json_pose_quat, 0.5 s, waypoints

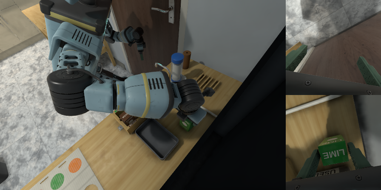R 530 -511 866, 14 11 -98, 62 -78 0, 61. L 319 252 631, 0 0 -100, 0 100 0, 110. Base. Camera 412 -752 1399, -11 58 -81, 99 -3 -15
{"right": {"position": [0.530, -0.511, 0.866], "rotation": [0.030, -0.940, -0.328, -0.084], "gripper": 0.061}, "left": {"position": [0.319, 0.252, 0.631], "rotation": [0.001, 0.001, -1.000, 0.000], "gripper": 0.110}, "base": [0.000, 0.000, 0.000]}

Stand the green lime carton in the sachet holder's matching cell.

{"right": {"rotation": [0.029, -0.941, -0.327, -0.085], "gripper": 0.053}}
